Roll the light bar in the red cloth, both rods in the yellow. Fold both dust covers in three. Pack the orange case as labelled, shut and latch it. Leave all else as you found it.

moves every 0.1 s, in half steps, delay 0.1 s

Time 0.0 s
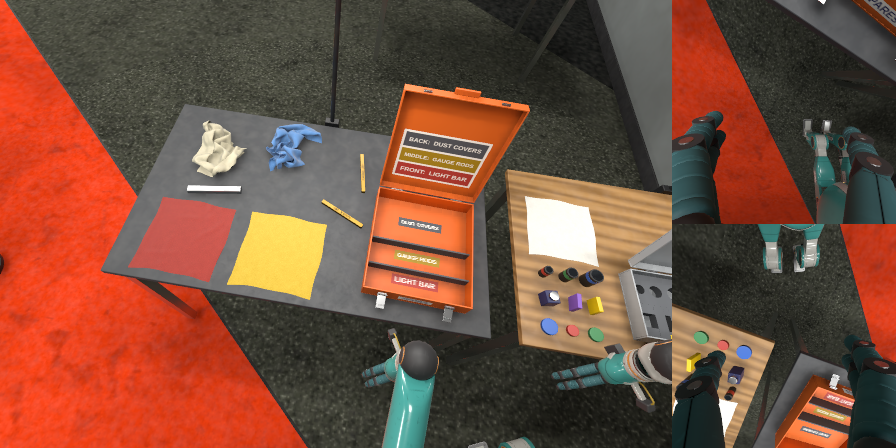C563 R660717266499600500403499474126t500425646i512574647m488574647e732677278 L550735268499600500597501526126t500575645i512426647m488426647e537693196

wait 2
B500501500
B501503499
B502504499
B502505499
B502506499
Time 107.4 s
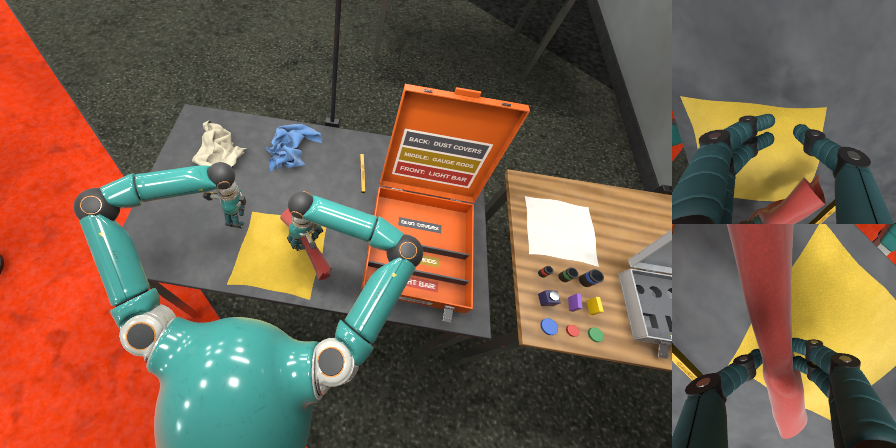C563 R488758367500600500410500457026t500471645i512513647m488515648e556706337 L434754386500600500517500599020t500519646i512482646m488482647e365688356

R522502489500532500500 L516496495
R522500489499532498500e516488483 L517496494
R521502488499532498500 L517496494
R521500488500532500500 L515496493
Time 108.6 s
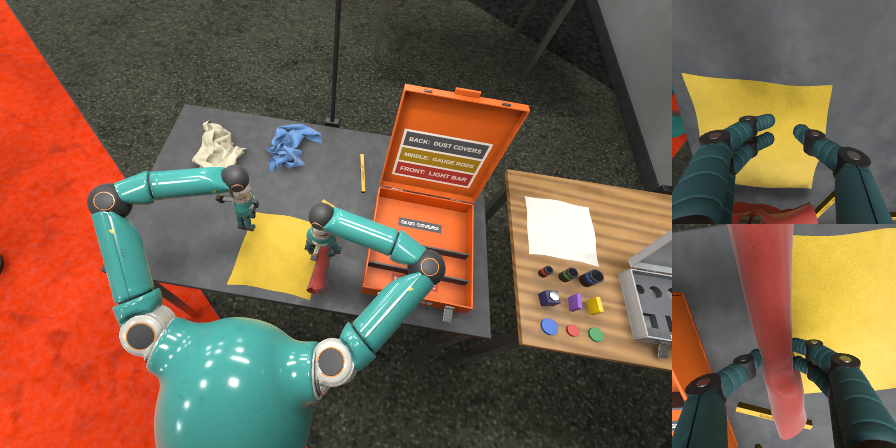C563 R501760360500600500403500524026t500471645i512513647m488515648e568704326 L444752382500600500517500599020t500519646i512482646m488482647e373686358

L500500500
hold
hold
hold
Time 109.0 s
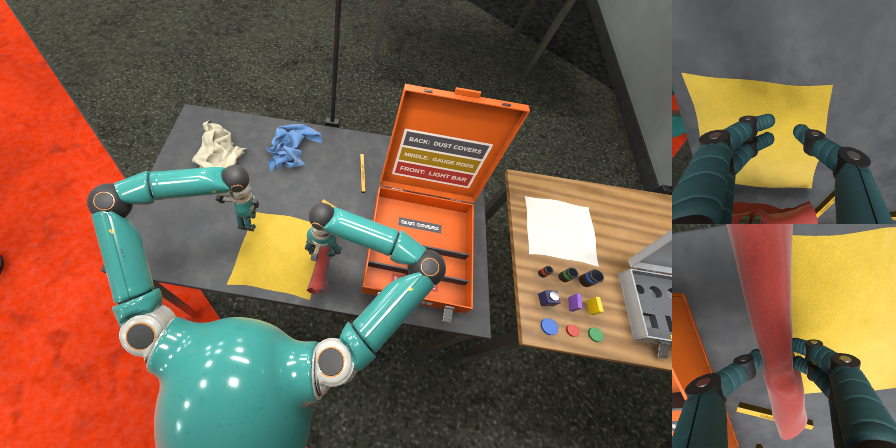C563 R501760360500600500403500524026t500471645i512513647m488515648e568704326 L444752382500600500517500599020t500519646i512482646m488482647e373686358

hold
hold
R508508498500502500500
R517514497
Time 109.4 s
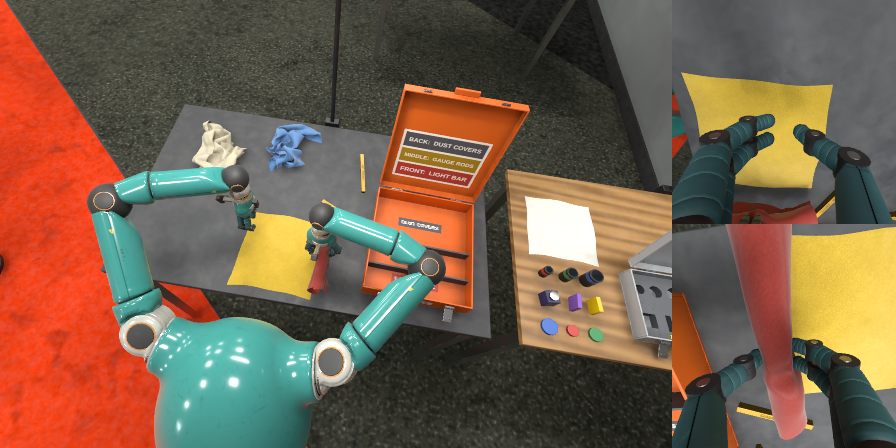C563 R501760360500600500403500523026t500471645i512513647m488515648e568704326 L444752382500600500517500599020t500519646i512482646m488482647e373686358

R521518497
R520518498
R519518496501500497500
R519516496
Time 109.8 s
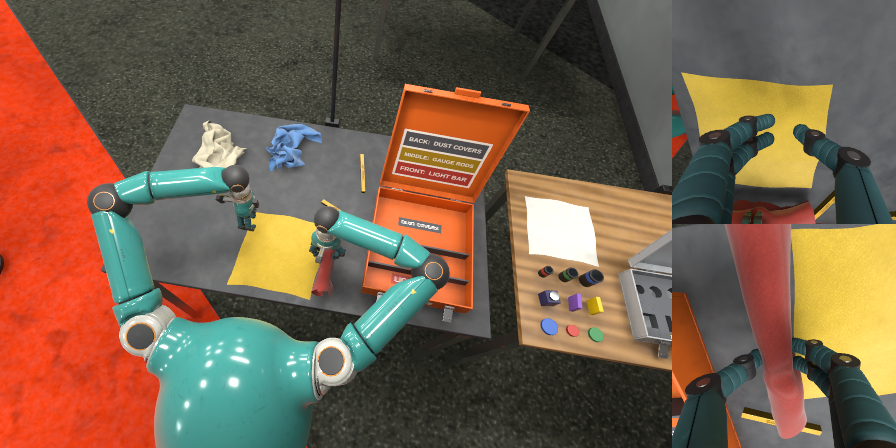C563 R505763359500600500403500524026t500471645i512513647m488515648e571706323 L444752382500600500517500599020t500519646i512482646m488482647e373686358

R519516496
R520516498
R520516498
R519516496e513498483
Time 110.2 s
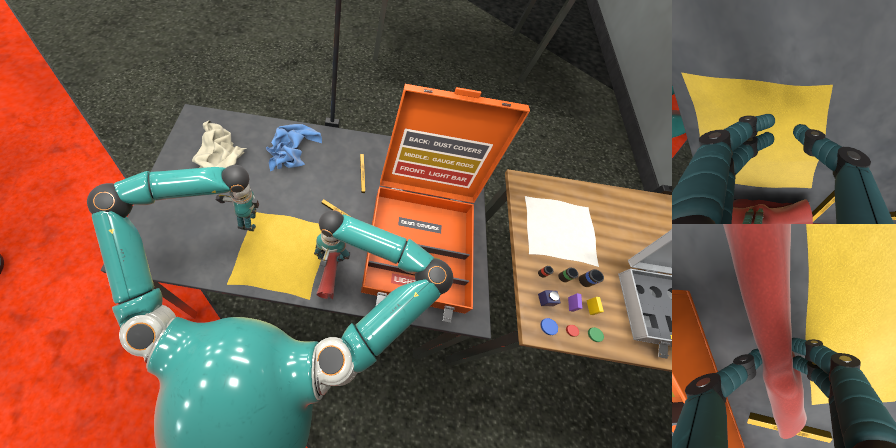C563 R509767358501600500403501524026t500471645i512513647m488515648e573707321 L444752382500600500517500599020t500519646i512482646m488482647e373686358

R519514496 Le501494497
R517512497
R517514497
R519516496
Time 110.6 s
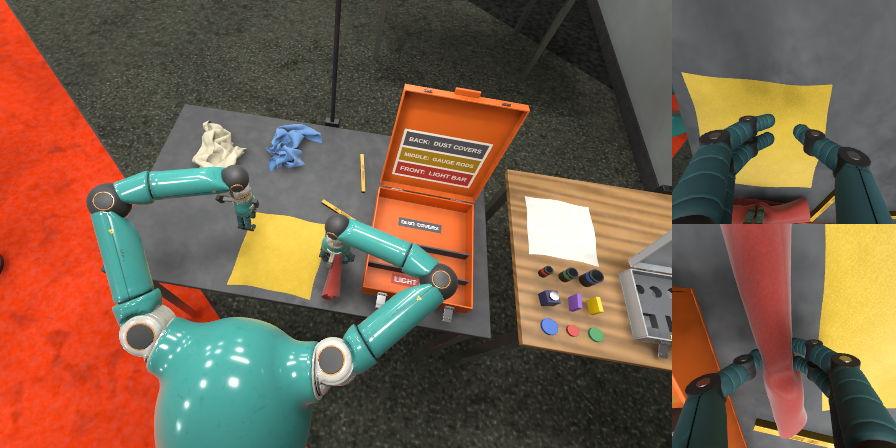C563 R513770358501600500403501524026t500471645i512513647m488515648e576707317 L444752382500600500517500599020t500519646i512482646m488482647e373685358

R519514496
R517514497
hold
R503502501
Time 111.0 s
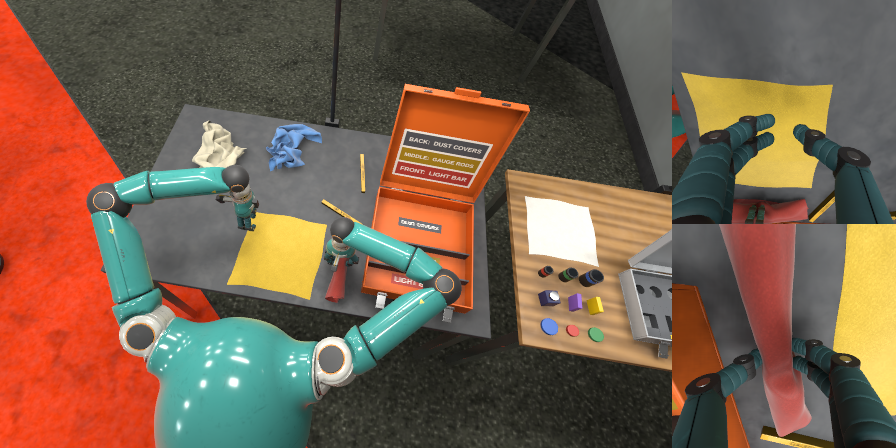C563 R517774357501600500403501524026t500471645i512513647m488515648e578709314 L444752382500600500517500599020t500519646i512482646m488482647e373685358

hold
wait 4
R500502500
R502506499
R503508498
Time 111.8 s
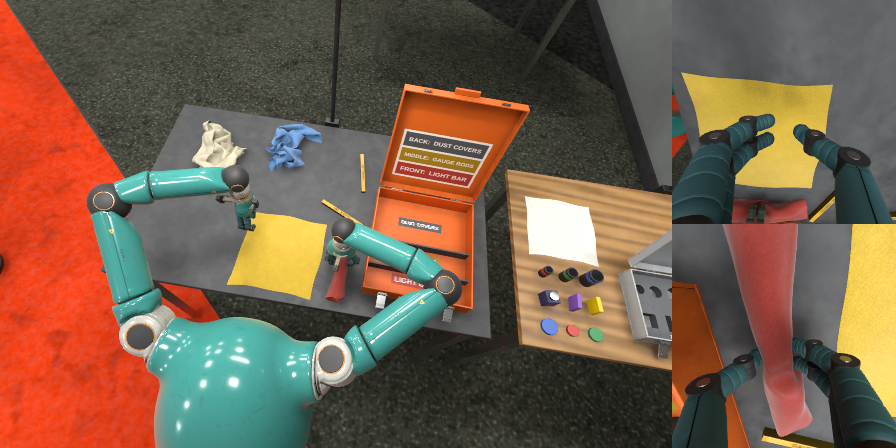C563 R517774357501600500403501524026t500471645i512513647m488515648e578709314 L444752382500600500517500599020t500519646i512482646m488482647e373685358

R503508498501500502500
R502508499
R503508501
R503508501
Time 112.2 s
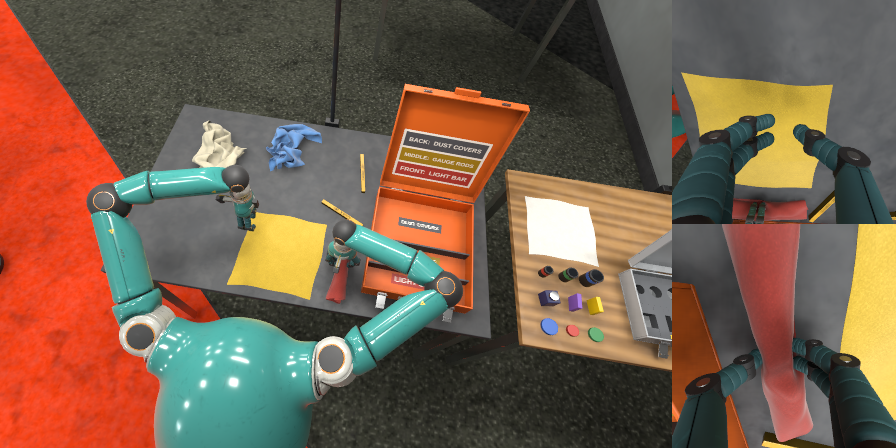C563 R518776357500600501403500524026t500471645i512513647m488515648e579710314 L444752382500600500517500599020t500519646i512482646m488482647e373685358

R500500500
R500498500
hold
hold
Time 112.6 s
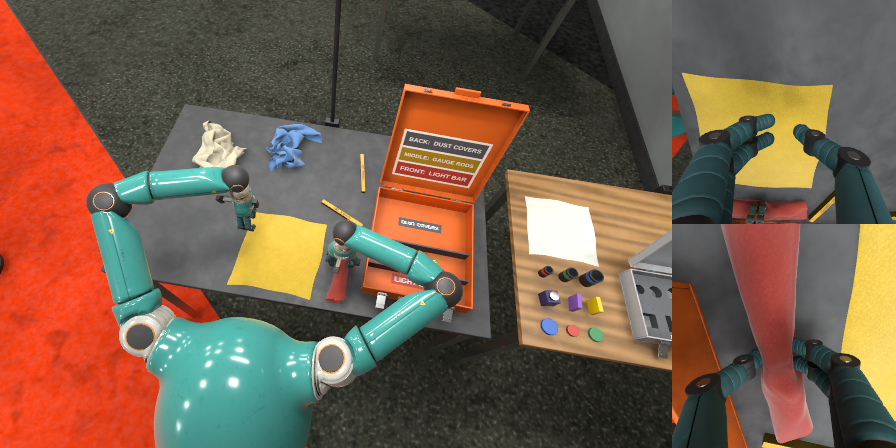C563 R518776357500600501403500524026t500471645i512513647m488515648e579710314 L444752382500600500517500599020t500519646i512482646m488482647e373685358

hold
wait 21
Rt500519494i500486494m500484494
Rt500513497i500496497m500494497
Rt500504499i500510499m500507498
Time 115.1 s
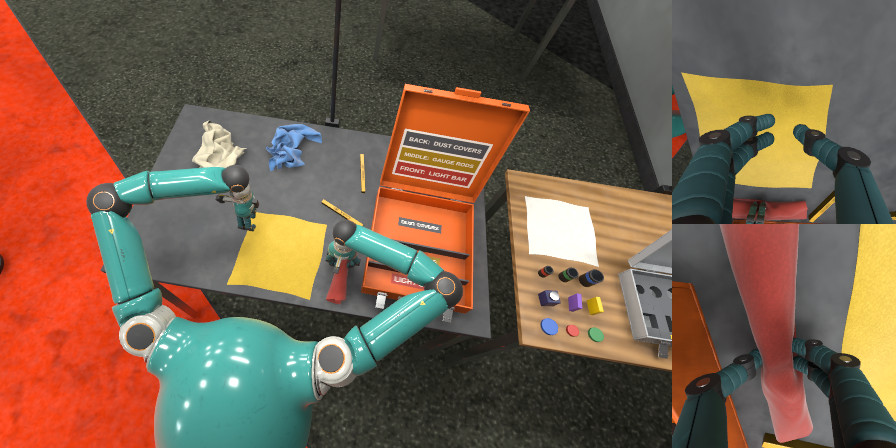C563 R518776357500600501403500524026t500471645i512513647m488516648e579710314 L444752382500600500517500599020t500519646i512482646m488482647e373685358

Rt500499500i500516500m500513499
Ri500515499m500513499
Ri500510500
Ri500504500m500503500
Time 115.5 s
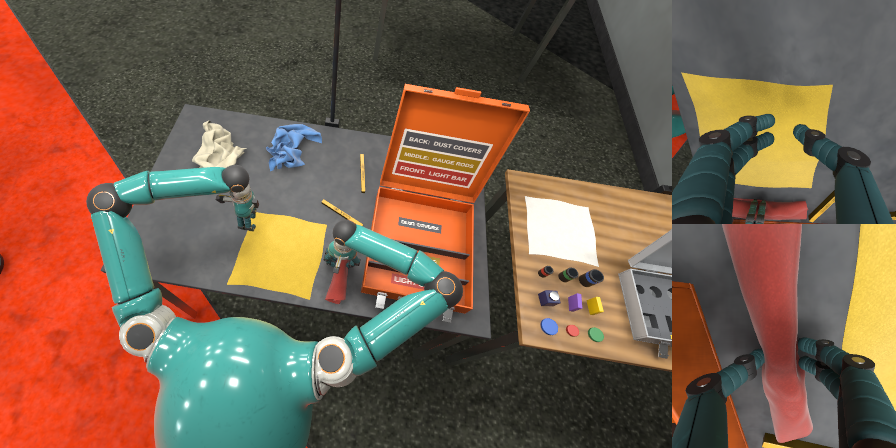C563 R518776357500600501403500524037t500471645i512526647m488526647e579710314 L444752382500600500517500599020t500519646i512482646m488482647e373685358

hold
hold
Ri500499500
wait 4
R500486500
R500470500498500501500
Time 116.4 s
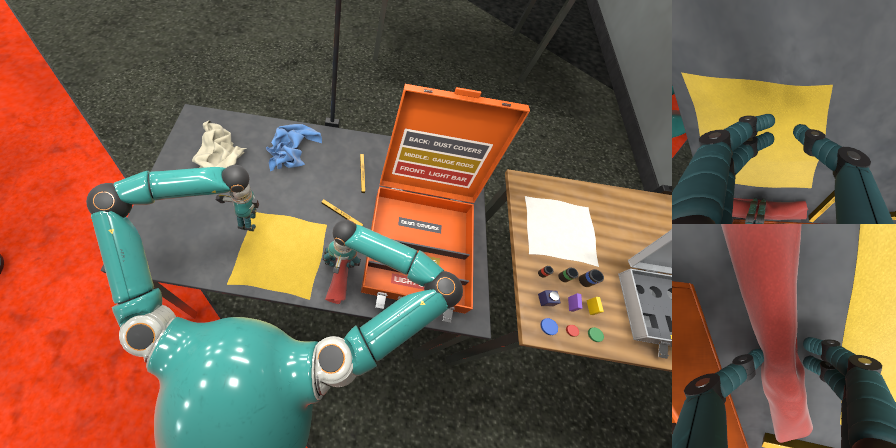C563 R518776357500600500403500524042t500470645i512529647m488529646e579710314 L444752382500600500517500599020t500519646i512482646m488482647e373685358

R500462500
R499464498
R499464498
R500466500
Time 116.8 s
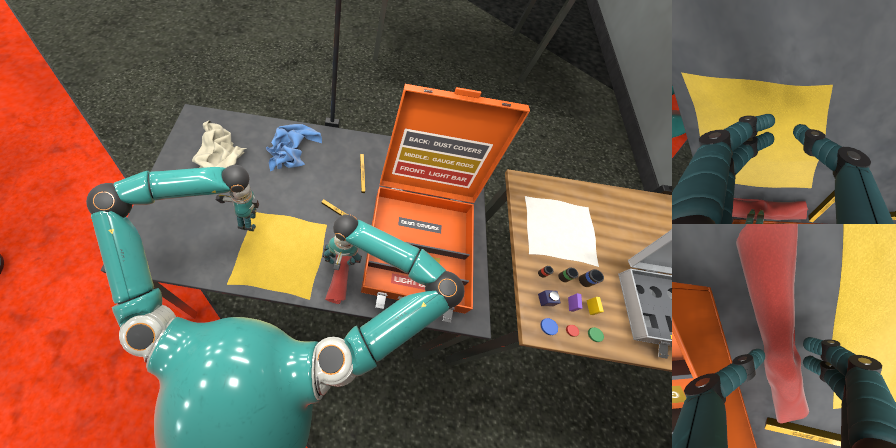C563 R518768357500600500403500524042t500470645i512529647m488529646e579708313 L444752382500600500517500599020t500519646i512482646m488482647e373685358

R500478500
hold
hold
hold
R500494516499486498500
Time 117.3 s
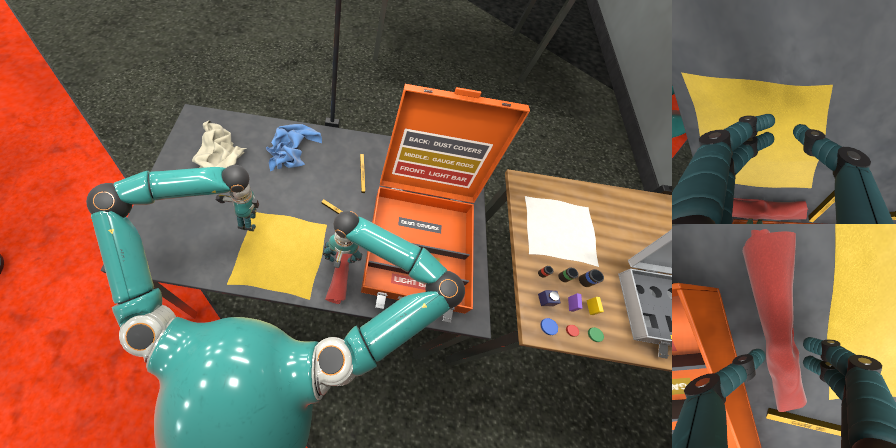C563 R517764357500600500403500524042t500470645i512529647m488529646e578706312 L444752382500600500517500599020t500519646i512482646m488482647e373685358

R499486533499472498500
R498482539500466500500
R499482538500466500500
R499482538500466500500e485492518
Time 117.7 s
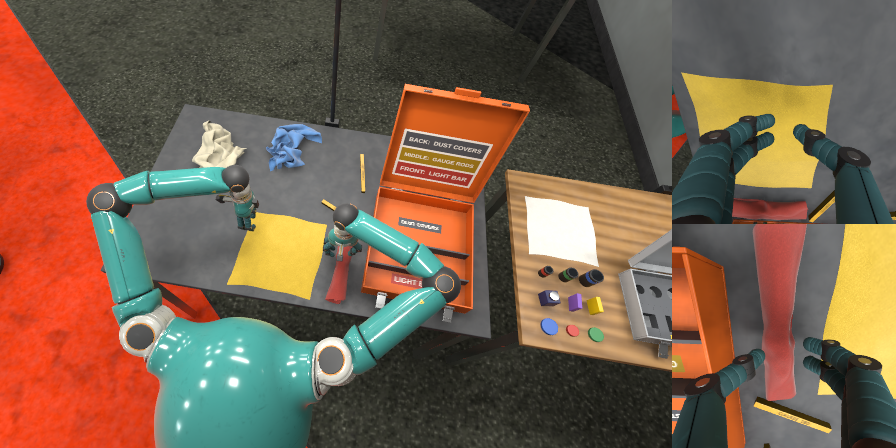C563 R517762362500600500400500508042t500470645i512529647m488529646e576706316 L444752382500600500517500599020t500519646i512482646m488482647e373685358

R499482538500466500500
R500484539500466500500
R502488541500466500500
R503492540500466500500
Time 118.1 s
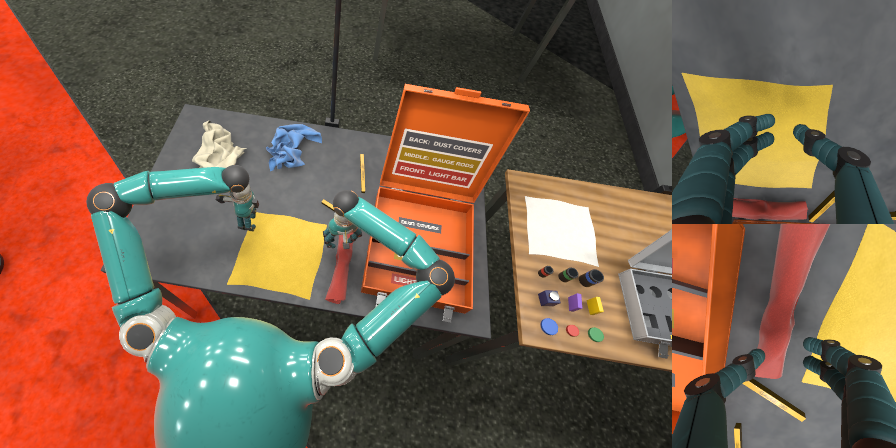C563 R517758370501600499401500483042t500470645i512529647m488529646e573705321 L444752382500600500517500599020t500519646i512482646m488482647e373685358

R506496541500468500500
R505500544501470502500
R506502545503470501500
R508502544502468499500
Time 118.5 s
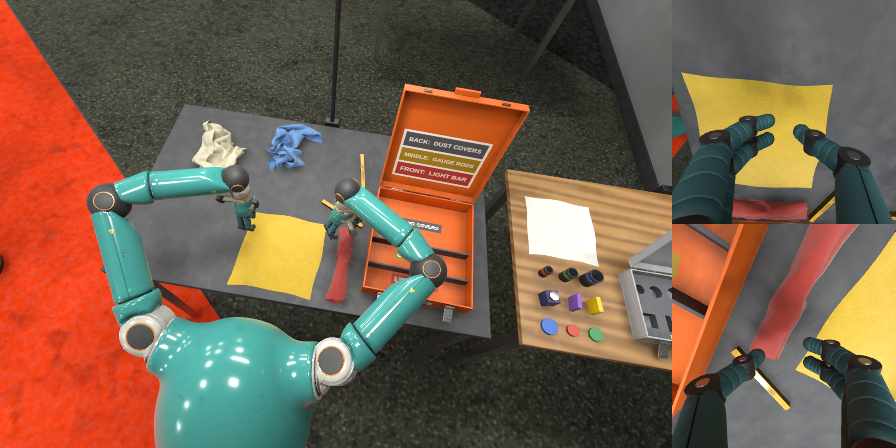C563 R518757379500600499408500460042t500470645i512529647m488529646e569707325 L444752382500600500517500599020t500519646i512482646m488482647e373685358

R507500543500468500500
R507500543500470500500
R507502543500470500500
R508504544501468502500e477498521
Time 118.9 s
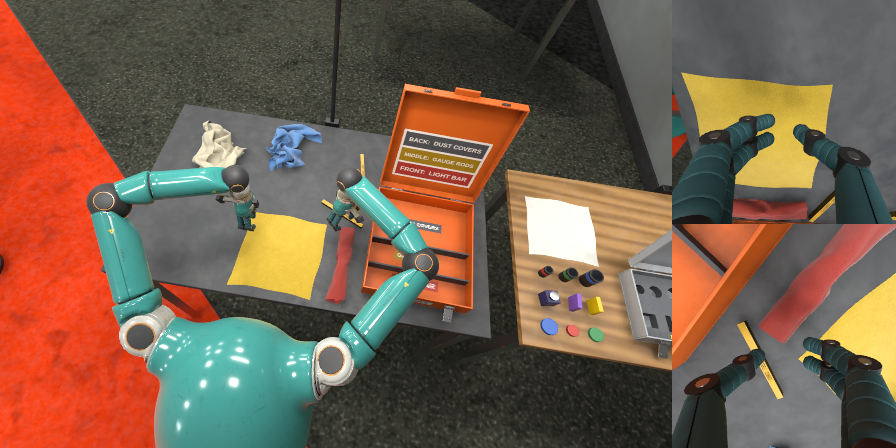C563 R520757389501600500420500440042t500470645i512529647m488529646e565709330 L444752382500600500517500599020t500519646i512482646m488482647e373685358

R508502544501468502500e478498518
R507500543502470499500
R506502541502472499500
R504502526502482499500
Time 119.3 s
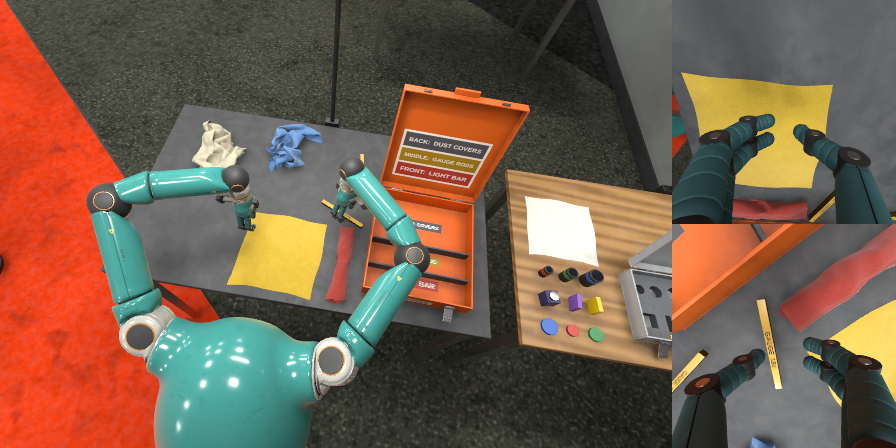C563 R522758398500600500436500423042t500470645i512529647m488529646e560709335 L444752382500600500517500599020t500519646i512482646m488482647e373685358

hold
hold
R500500500500500500500
hold
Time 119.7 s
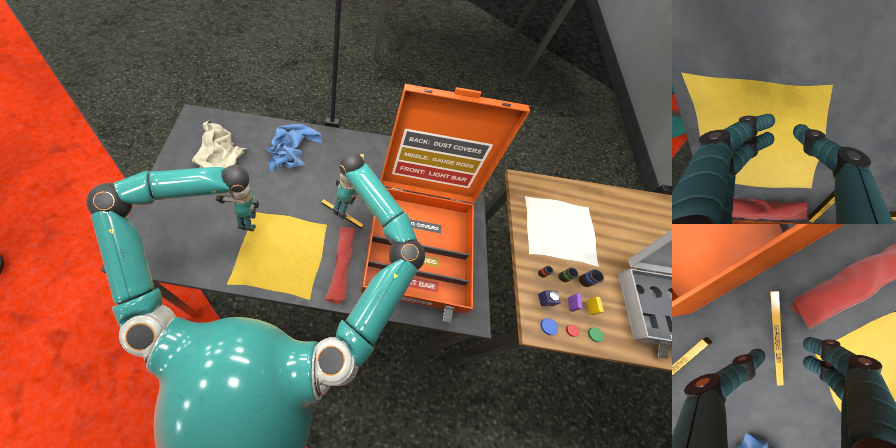C563 R522758402501600500443501418042t500470645i512529647m488529646e558710336 L444752382500600500517500599020t500519646i512482646m488482647e373685358

hold
R499514505t500503500i500497500m500497500
R497528511t500504499i500496499
R496534512501502502500t500502500i500497500
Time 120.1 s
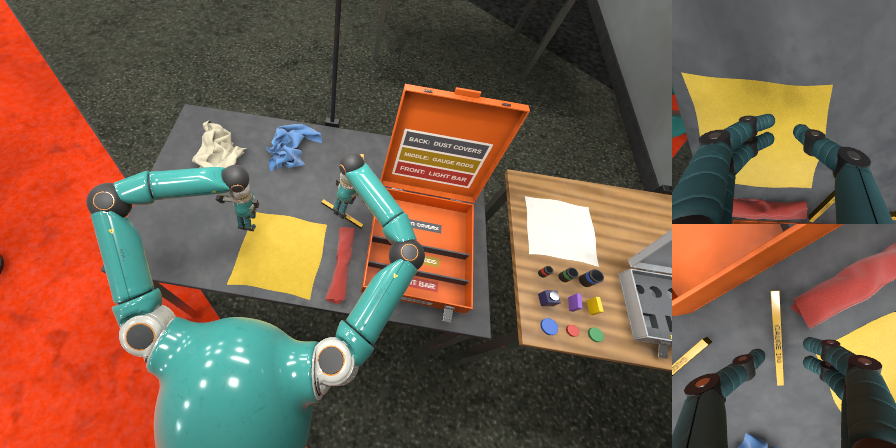C563 R522759402501600500443501418041t500471645i512529647m488529646e558710337 L444752382500600500517500599020t500519646i512482646m488482647e373685358

R496534512t500505499i500496499m500496499
R496532512t500500501i500500501m500499500
R496534512500502500500i500501500
R497534514m500501501
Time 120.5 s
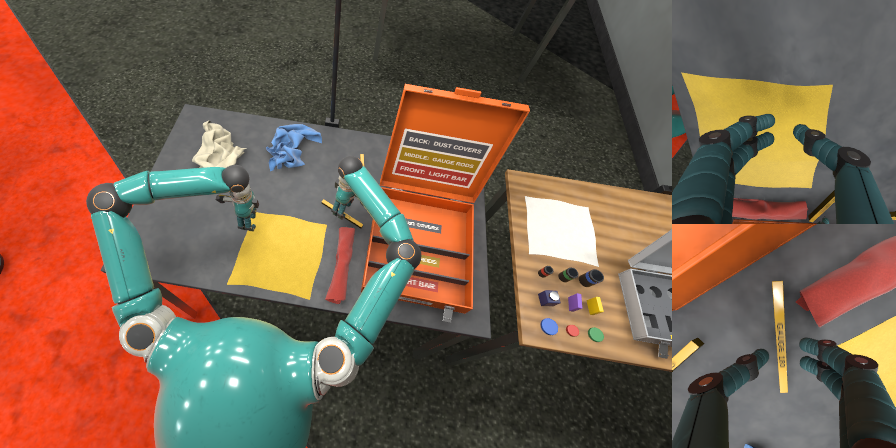C563 R521766405500600500442500418033t500475645i512525646m488525646e556714338 L444752382500600500517500599020t500519646i512482646m488482647e373685358

R496532512t500499500
R497520507
R499506503
hold
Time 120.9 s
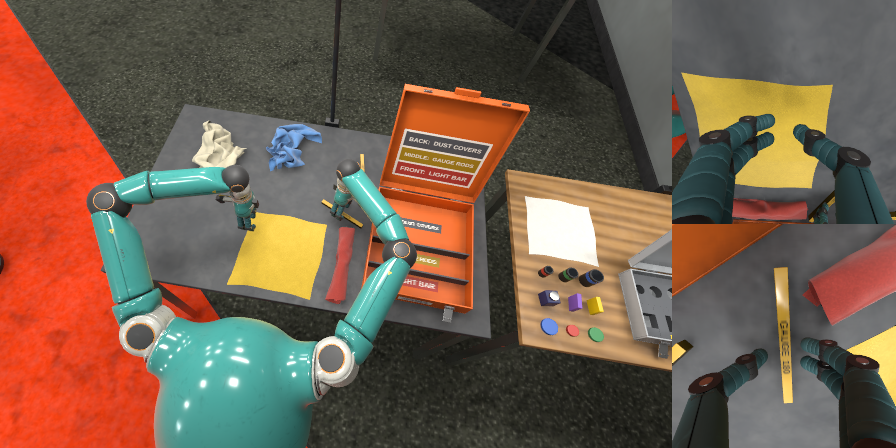C563 R520773407500600500442500419036t500473646i512526646m488526647e555717340 L444752382500600500517500599020t500519646i512482646m488482647e373685358

hold
hold
R500504500
R500508500
R500512500
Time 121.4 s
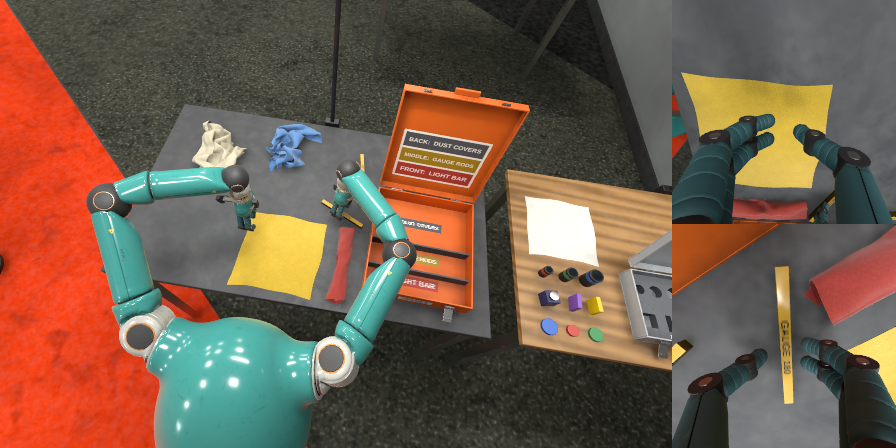C563 R520773407500600500442501419036t500473646i512526646m488526647e555717340 L444752382500600500517500599020t500519646i512482646m488482647e373685358

R498512501498500501500
R497512499
R499512498
R502512499
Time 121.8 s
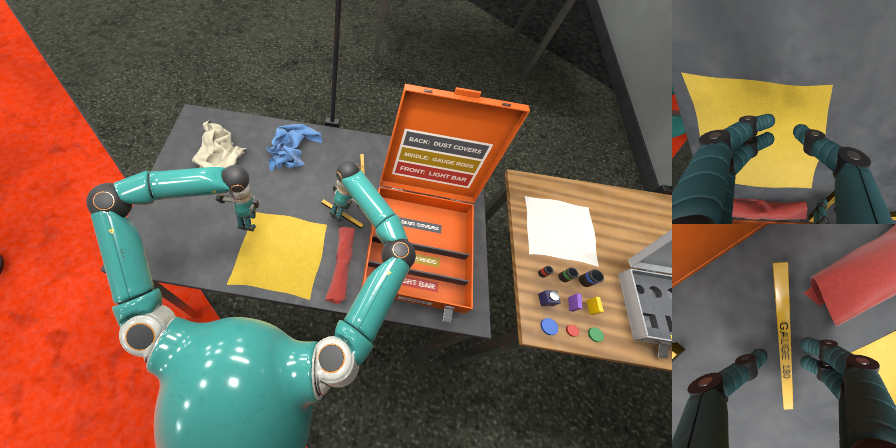C563 R520776407500600500442500419036t500473646i512526646m488526647e555719340 L444752382500600500517500599020t500519646i512482646m488482647e373685358

R501510502
hold
R500502500
hold
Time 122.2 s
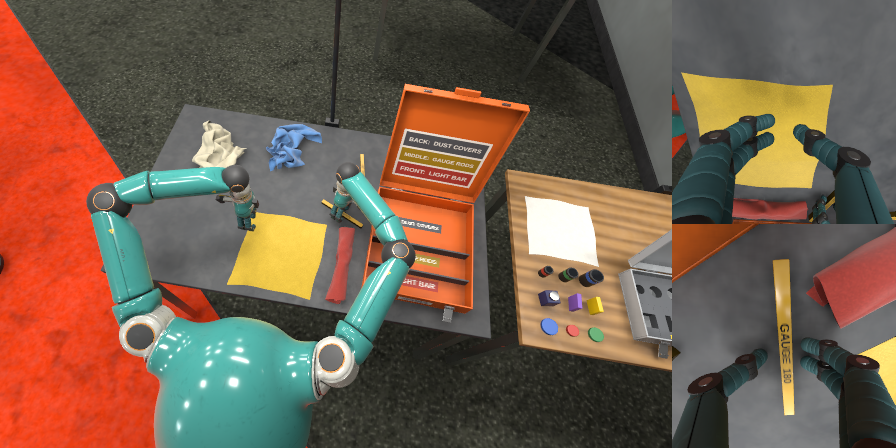C563 R520777407500600500442500419036t500473646i512526646m488526647e554720340 L444752382500600500517500599020t500519646i512482646m488482647e373685358

hold
Rt500505500i500496500m500494500
hold
Rt500505500i500496501m500494500
Rt500505500i500496501m500494500
Rt500505500i500495500m500494500
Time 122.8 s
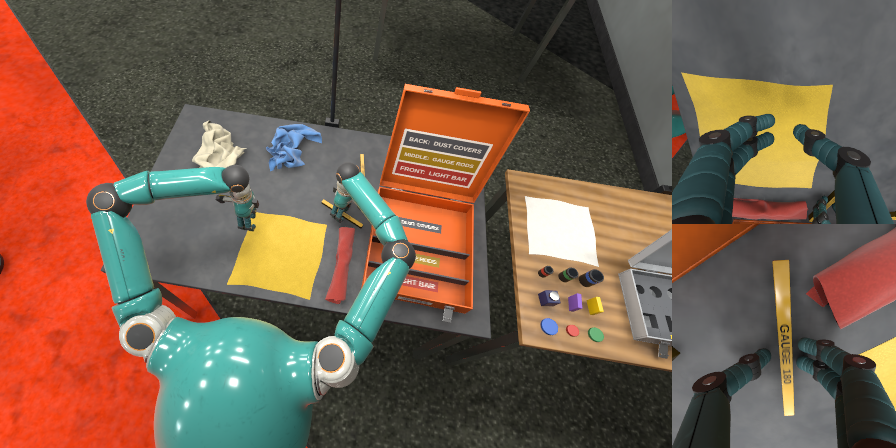C563 R520777407500600500442500419027t500478646i512523646m488521647e555720340 L444752382500600500517500599020t500519646i512482646m488482647e373685358

Rt500505500i500494500m500494500
Rt500505500i500494500m500494500
Rt500505500i500494500m500499500
R500500500t500505500i500494500m500500499
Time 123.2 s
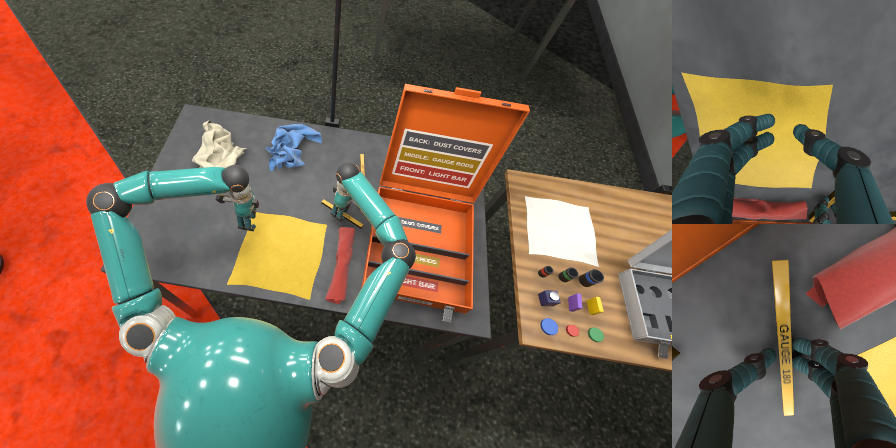C563 R520777407500600500442500419014t500484646i512516647m488515647e555720340 L444752382500600500517500599020t500519646i512482646m488482647e373685358

Rt500501500i500494500
Rt500505498i500496498m500494498
Rt500511495i500491496m500489497
Rt500517492i500487494m500485495
Rt500517492i500486494
Rt500517492
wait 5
R500484500e499484498 L496500500
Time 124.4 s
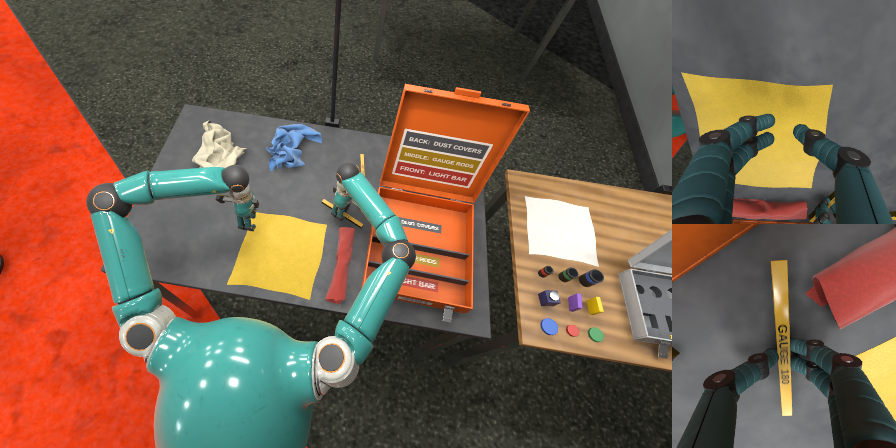C563 R520777407500600500442500419010t500486645i512513647m488513646e555720340 L444752382500600500517500599020t500519646i512482646m488482647e373685358

R498468501 L489500502
R493460500 L485498502
R485464495 L480498502
R476468491502496499500 L473500505
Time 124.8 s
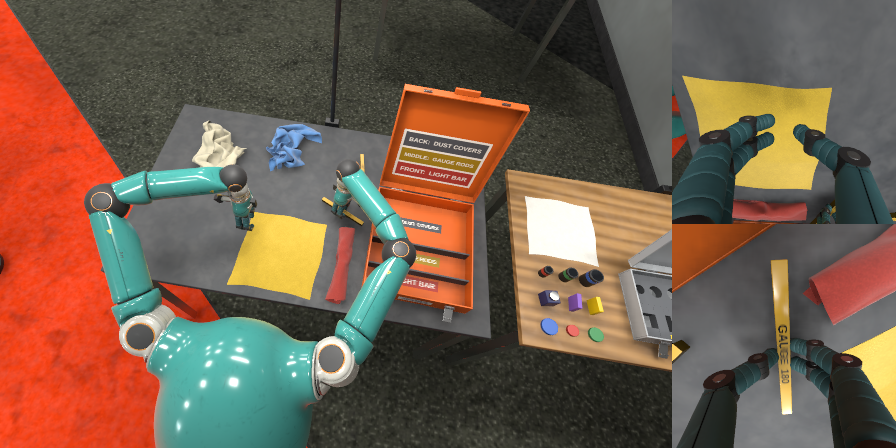C563 R520773407500600500441500419010t500486645i512513647m488513647e554717340 L442752383500600500517500599020t500519646i512482646m488482647e372685358

R465474488502490499500 L465500505
R456478485500488500500 L459500506
R449482482498488501500 L455500506
R445486479500488500500 L456500508
